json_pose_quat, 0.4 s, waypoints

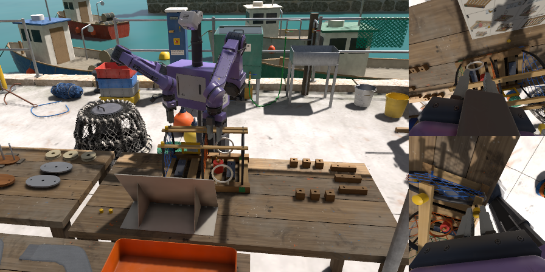R 308 -28 278, 0 0 -100, -58 -82 0, 17. L 489 350 347, 0 0 -100, 0 -100 0, 34. Base. Camera 1629 979 1033, -76 -46 -46, -50 86 -2
{"right": {"position": [0.308, -0.028, 0.278], "rotation": [0.002, 0.953, -0.302, 0.001], "gripper": 0.017}, "left": {"position": [0.489, 0.350, 0.347], "rotation": [0.001, -1.000, -0.002, -0.001], "gripper": 0.034}, "base": [0.000, 0.000, 0.000]}

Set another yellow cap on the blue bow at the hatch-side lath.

{"right": {"position": [0.307, -0.027, 0.259], "gripper": 0.000}}
